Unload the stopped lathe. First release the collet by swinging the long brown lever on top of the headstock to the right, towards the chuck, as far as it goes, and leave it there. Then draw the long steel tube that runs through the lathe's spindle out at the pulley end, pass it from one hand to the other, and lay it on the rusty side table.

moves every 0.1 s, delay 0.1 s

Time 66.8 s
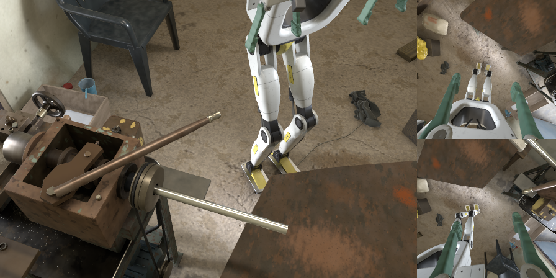C552 R539663456500600500410500456124e479583501 L622671493500600500410500456124e680584541

hold
R502502497499501498500
R505506491498502495486
R508511483496503491500
R512516475493504487479
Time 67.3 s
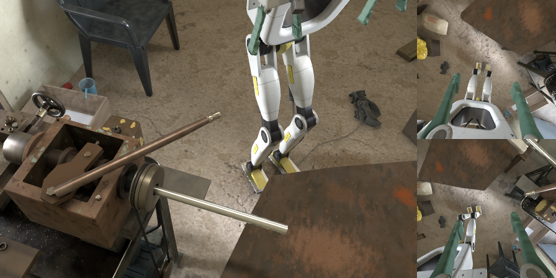C552 R541666452507600497409505459110e474587499 L622671494500600500410500456124e680584541

R514519471492505484500
R515520470491506483478
R516520469491506483500
R516519469491505483478
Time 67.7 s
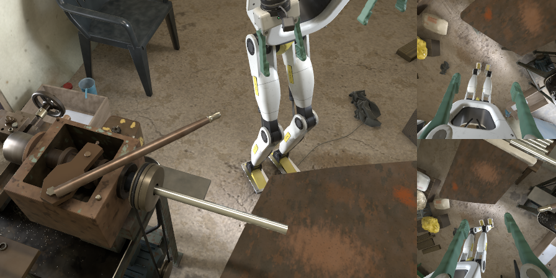C552 R547674440529594484409522464081e461603492 L622671493500600500410500456124e680584541

R516519469491505482500
R515519469491506482479
R515518469491506483500
R515518470491506483500
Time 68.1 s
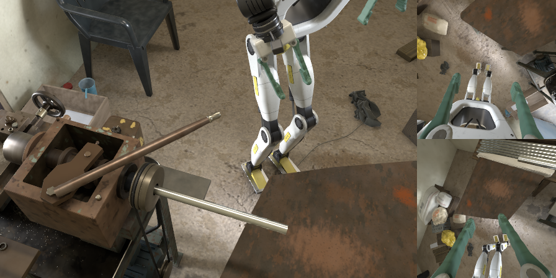C552 R554682426549582470414540468052e451623486 L622671493500600500410500456124e680584541

R515519471491506483500
R514519471490507483500
R511518473490507483500
R509517476491507484500
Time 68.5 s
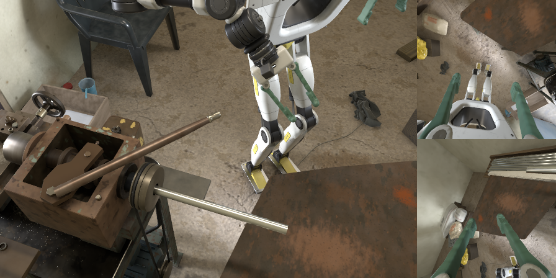C552 R559690414563563455423556469052e444650483 L622671493500600500410500456124e680584541

R507517478491508484500e497581505
R506516480491509484500
R503516483491510485500e504579519
R501515486491510485500e508575526
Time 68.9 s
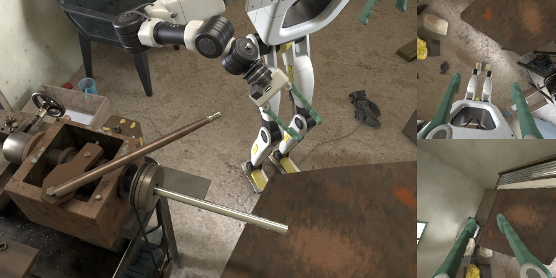C552 R562697406569541440433568470052e445683487 L622671493500600500410500456124e680584541

R498514489491511486500e512574532
R496514491492511486500e514564535
R495513494492511487500e513551537
R492513496492512488500e518551540
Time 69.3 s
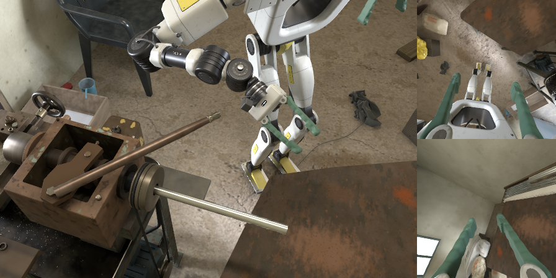C552 R561702402566522428442577471052e448705497 L622671493500600500410500456124e680584541

R490512499493512488500e529559544
R489512501493512488500e538561548
R487510502493513488500
R485511503493514488500
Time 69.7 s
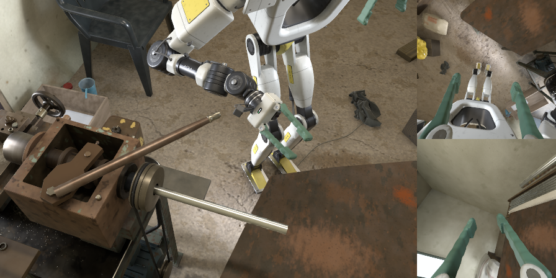C552 R556708402552502415452584473052e464733520 L622671493500600500410500456124e680584541

R482512504494515488500
R480512504494515488500
R477512502495515488500
R473513500496515488500
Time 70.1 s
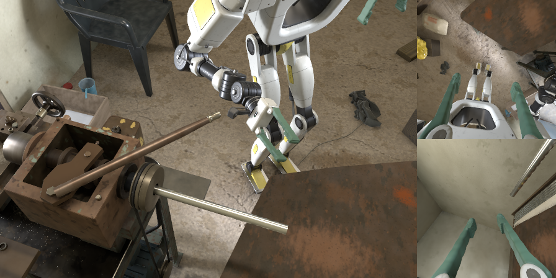C552 R547713403531487406462589475052e484747538 L622671493500600500410500456124e680584541

R470513498496516488500
R466514495498516488500
R462514493499515487500
R456514489501515487500
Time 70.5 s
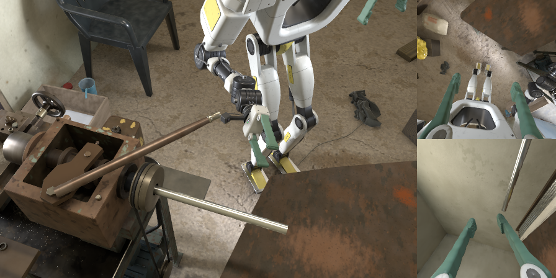C552 R535718402510480402471593478052e497752546 L622671493500600500410500456124e680584541

R451515486503515488500
R449514483505514489500
R448513481506513490500
R447513479506512490500e502503479
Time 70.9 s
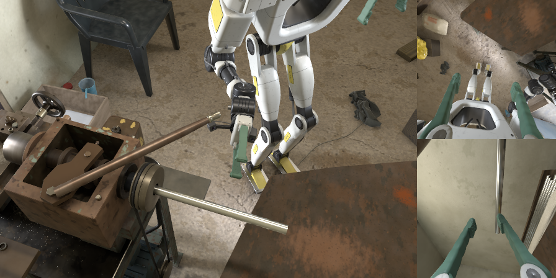C552 R511725395484487402486598489052e507755543 L622671493500600500410500456124e680584541

R449512480506511490500
R454511483506510491500
R462509486506508493500
R474506490504506496500
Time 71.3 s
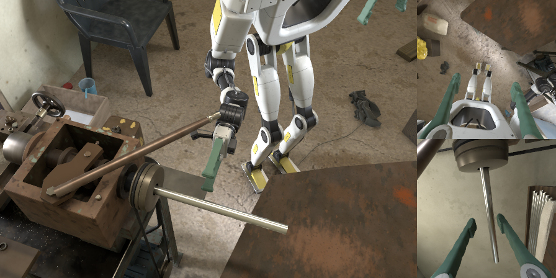C552 R493729388471496404497600497052e507755535 L622671493500600500410500456124e680584541

R485503495502504497500
R494502498
hold
R501500500
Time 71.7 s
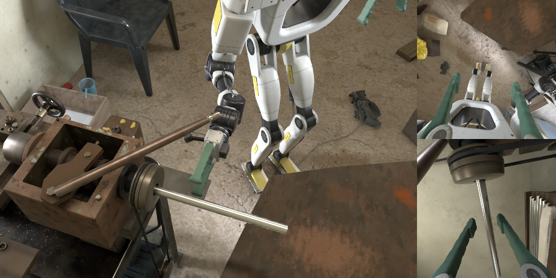C552 R488731386466500406500600500052e507755531 L622671493500600500410500456124e680584541

hold
hold
R496500490
R492501479
R490501474
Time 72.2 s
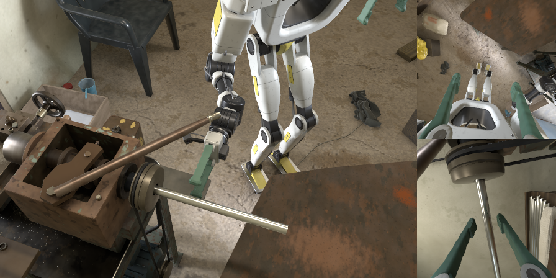C552 R487730383466500406500600500052e507755530 L622671494500600500410500456124e680584541

R491502475
R493501482
R496500489
R498500496
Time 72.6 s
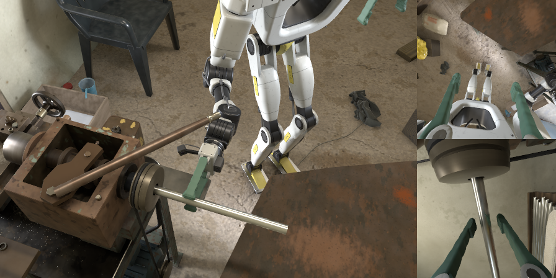C552 R483731374466500406500600500052e505754521 L622671493500600500410500456124e680584541

hold
R500500500
R500500500501500500460
R500500500500500500460
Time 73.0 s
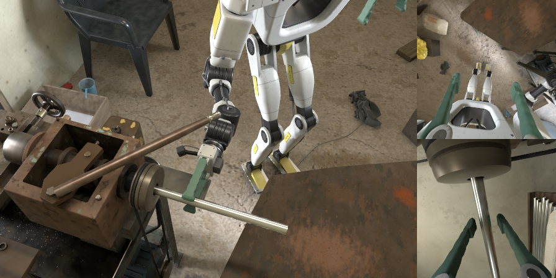C552 R483731373466500406500600500052e505754519 L622671493500600500410500456124e680584541

R500499500500500500460
hold
R500500500500500500460
R500500500500500500469
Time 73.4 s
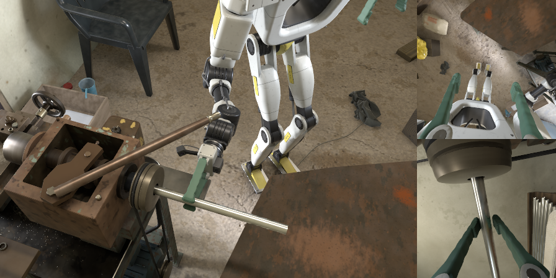C552 R483731373466500406500600500019e505754519 L622671493500600500410500456124e680584541

hold
hold
R502501500
R508501498
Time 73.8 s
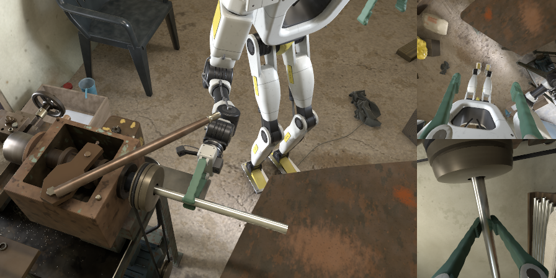C552 R483731373466500406500600500017e504754519 L622671493500600500410500456124e680584541

R517501496e508501495
R526501492
R532501490
R528501492
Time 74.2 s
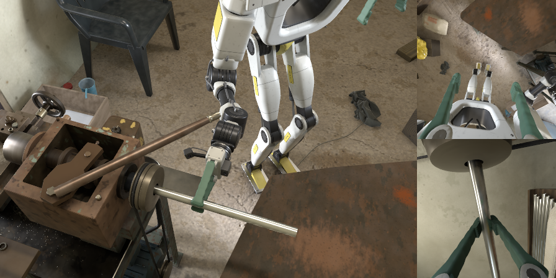C552 R492731370466500406500600500017e511754515 L622671493500600500410500456124e680584541

R520501495
R510501498
hold
hold
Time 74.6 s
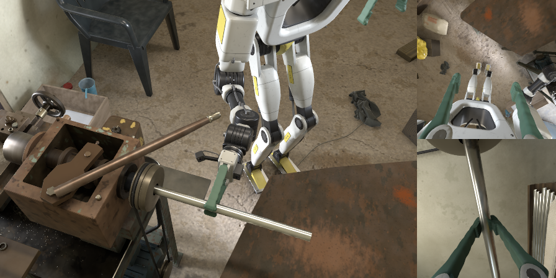C552 R497731368466500406500600500017e515755513 L622671493500600500410500456124e680584541

R500500500500500500500
hold
hold
hold
R500500500500500500535
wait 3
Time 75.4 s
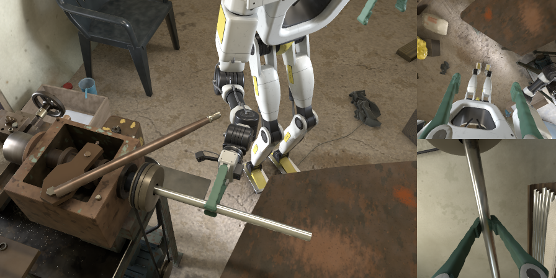C552 R497731368466500406500600500027e515755513 L622671493500600500410500456124e680584541

hold
hold
R500500501500500500510
R503500508
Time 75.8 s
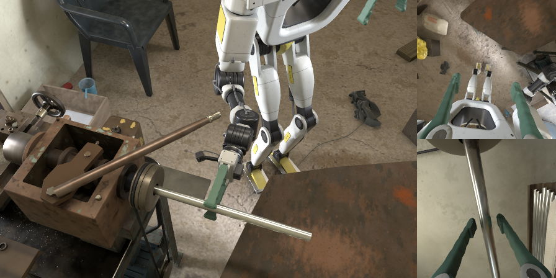C552 R497731368466500406500600500059e515755513 L622671493500600500410500456124e680584541

R506501518
R509499532498498499500
R510497544496497498500
R505493549492495497500
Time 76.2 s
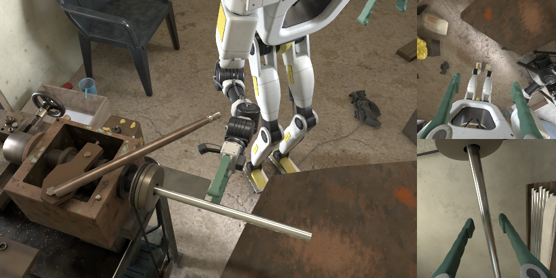C552 R500731378468499405501600499062e515756520 L622671493500600500410500456124e680584541

R499490548488493496500
R493488543485491496500e466490553
R490487538484490495500e465486546
R489486536484490495500e469484540
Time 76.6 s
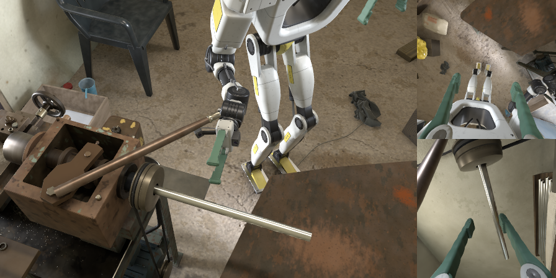C552 R499726397477484404508598482062e507754543 L622671493500600500410500456124e680584541

R490486535484490495500e476484536
R490487535484490495500e481485532
R489487535484491495500e485486528
R489487535484491495500e489488524
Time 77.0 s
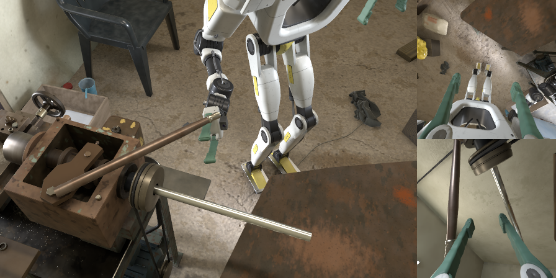C552 R494720415490461408521589460062e494746562 L622671493500600500410500456124e680584541

R489485533484491495500e493490520
R489480524485491495500e495494508
R490472511486491495500e494499495
R493469493490494497500
